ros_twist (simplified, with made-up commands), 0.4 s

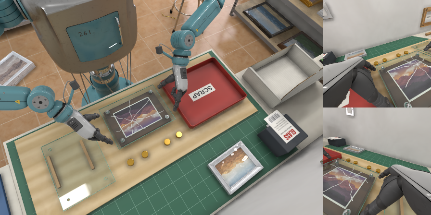R 464 -138 66, -1 51 -86, 100 0 0, 71, tips 15 -12 123, 15 105 123, 6 43 75. L 465 132 65, 0 -51 -86, -100 0 0, 71, tips 15 12 123, 15 -106 123, 6 -44 74. Base. Camera 770 -130 768, -35 28 -89, 51 86 6

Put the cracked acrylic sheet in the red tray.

right_twist: {linear: {x: 0.001, y: 0.014, z: -0.043}, angular: {x: 0.01, y: 0.00, z: 0.00}}
right_gripper: {position: 0.071}
right_thumb: {thumb_x: 0.000, thumb_y: 0.000, thumb_z: 0.000}
right_index: {index_x: 0.000, index_y: 0.000, index_z: 0.000}
right_middle: {middle_x: 0.000, middle_y: 0.000, middle_z: 0.000}
left_twist: {linear: {x: 0.002, y: -0.014, z: -0.043}, angular: {x: -0.02, y: 0.00, z: 0.00}}
left_gripper: {position: 0.072}
left_thumb: {thumb_x: 0.000, thumb_y: 0.000, thumb_z: 0.000}
left_index: {index_x: 0.000, index_y: 0.000, index_z: 0.000}
left_middle: {middle_x: 0.000, middle_y: 0.000, middle_z: 0.000}
cmd_vel: {linear: {x: 0.000, y: 0.000}, angular: {z: 0.000}}
